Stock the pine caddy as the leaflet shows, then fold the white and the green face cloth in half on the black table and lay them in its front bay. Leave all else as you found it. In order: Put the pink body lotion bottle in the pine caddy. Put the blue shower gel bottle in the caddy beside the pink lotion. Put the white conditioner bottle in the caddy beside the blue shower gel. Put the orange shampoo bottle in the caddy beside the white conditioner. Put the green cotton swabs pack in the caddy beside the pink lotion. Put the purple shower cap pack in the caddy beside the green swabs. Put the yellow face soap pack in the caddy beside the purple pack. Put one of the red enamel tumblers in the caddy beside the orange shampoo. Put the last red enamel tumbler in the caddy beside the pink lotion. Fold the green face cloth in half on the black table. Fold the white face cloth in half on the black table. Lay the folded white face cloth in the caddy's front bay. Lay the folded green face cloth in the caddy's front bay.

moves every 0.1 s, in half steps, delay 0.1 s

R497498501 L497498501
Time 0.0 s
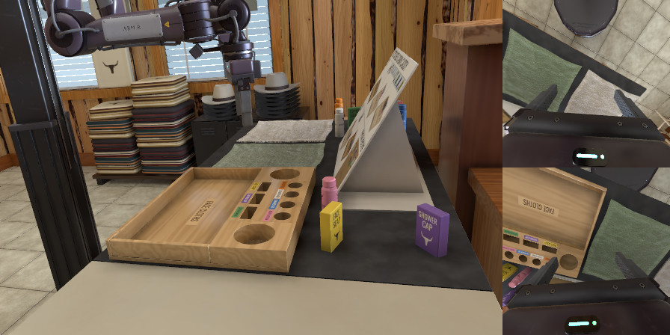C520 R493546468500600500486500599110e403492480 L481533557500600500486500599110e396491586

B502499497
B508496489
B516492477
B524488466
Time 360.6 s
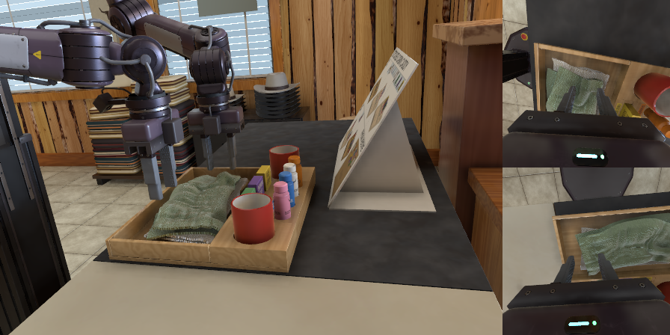C520 R458561406500600500525500597045e371489392 L478569456500600500598500480040e427485517

L502498501500508500500
L500498500500506500500
hold
hold
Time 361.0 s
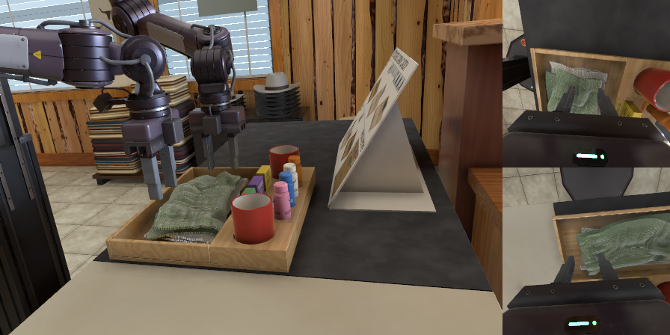C520 R458561406500600500525500597045e371489392 L479569456500600500597500475043e428485517

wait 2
L496508500
L496516500
L496520500
L496522500
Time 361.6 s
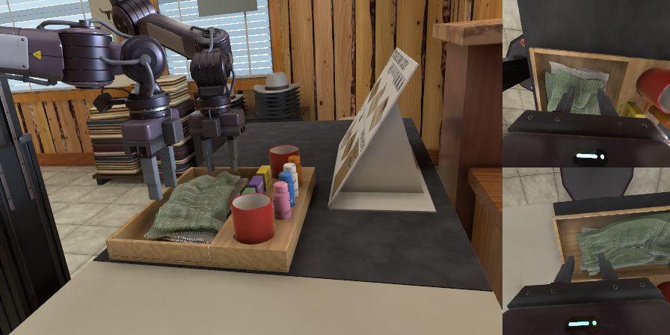C520 R458561406500600500525500597045e371489392 L479571456500600500597500475043e428485517

L496522500
L496522500
L496520500
L496514500
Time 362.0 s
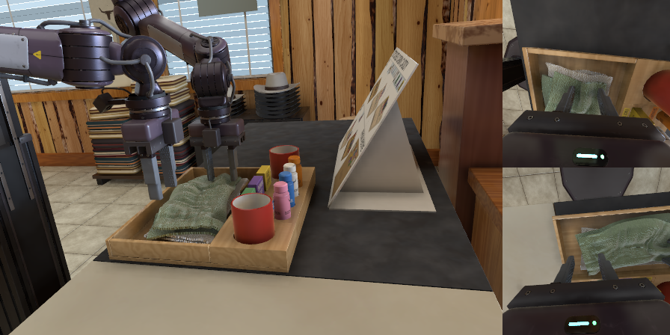C520 R458561406500600500525500597045e371489392 L478577456500600500597500475043e429484516

L496508500
hold
hold
L496502500500500500505
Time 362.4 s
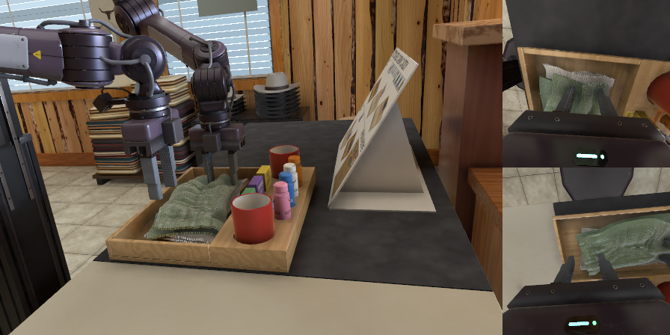C520 R458561406500600500525500597045e371489392 L478578456500600500597500475043e430484516

hold
hold
hold
L496502500500500500505
hold
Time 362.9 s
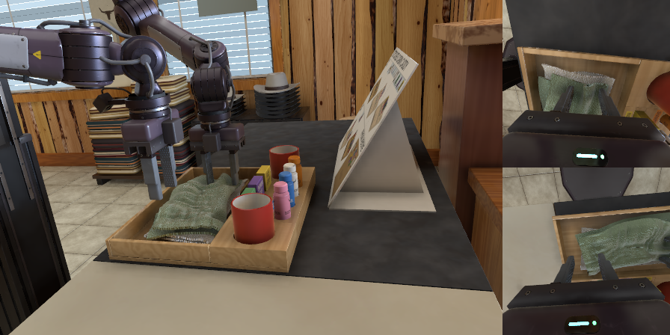C520 R458561406500600500525500597045e371489392 L478578456500600500597500475052e430484516

L495502502500500500506
hold
L495502502499500502506
hold
